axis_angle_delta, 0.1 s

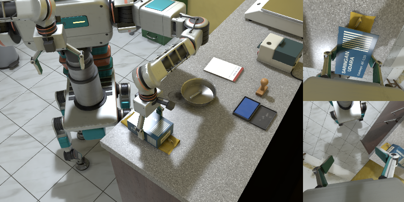R 419 8 224, 0 0 -100, 0 100 0, 144. L 592 311 37, 0 0 -100, 69 -73 0, 99. Camera 1320 269 993, -67 5 -74, 13 99 -5

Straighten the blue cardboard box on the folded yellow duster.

right position: 0.0 0.0 0.0; gripper: 14.4
left position: 0.6 -0.8 2.2; rotation: -0.02 -0.17 -0.99 0.4; gripper: 9.7
